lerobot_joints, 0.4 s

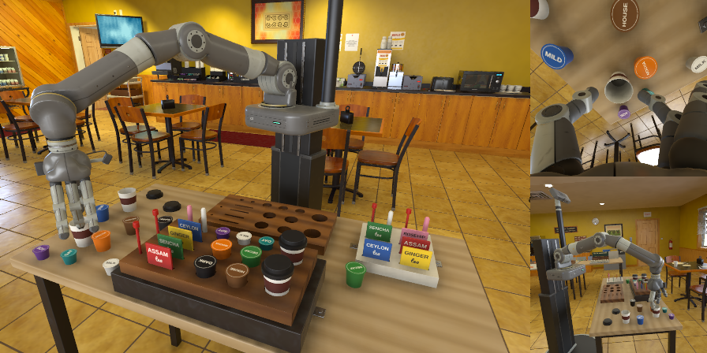R joints 5 68 2 51 -22 72 -97, 795 -59 92, 0 1 -100, 30 96 1, 68, tips 0 -47 176, 30 123 158, 0 44 178, -30 123 158. Torso joints 846. Base. Camera 1004 790 478, -69 -62 -36, -67 74 1
{"j1.pos": 5.4, "j2.pos": 67.8, "j3.pos": 1.8, "j4.pos": 50.8, "j5.pos": -21.6, "j6.pos": 72.4, "j7.pos": -96.9, "grip.pos": 45, "thumb_x.pos": 0.0, "thumb_y.pos": -47.2, "thumb_z.pos": 176.0, "index_x.pos": 30.3, "index_y.pos": 123.3, "index_z.pos": 158.4, "middle_x.pos": 0.0, "middle_y.pos": 44.1, "middle_z.pos": 177.9, "ring_x.pos": -30.3, "ring_y.pos": 123.3, "ring_z.pos": 158.3, "t1.pos": 846.4, "forward.pos": 0.0, "left.pos": 0.0, "turn_left.pos": 0.0}

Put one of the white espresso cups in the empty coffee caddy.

{"j1.pos": 5.5, "j2.pos": 70.4, "j3.pos": 2.0, "j4.pos": 49.9, "j5.pos": -21.1, "j6.pos": 70.2, "j7.pos": -96.1, "grip.pos": 36, "thumb_x.pos": 0.0, "thumb_y.pos": -39.8, "thumb_z.pos": 176.0, "index_x.pos": 30.3, "index_y.pos": 124.8, "index_z.pos": 157.3, "middle_x.pos": 0.0, "middle_y.pos": 36.6, "middle_z.pos": 177.9, "ring_x.pos": -30.3, "ring_y.pos": 124.8, "ring_z.pos": 157.3, "t1.pos": 846.5, "forward.pos": -0.1, "left.pos": 0.0, "turn_left.pos": 0.0}
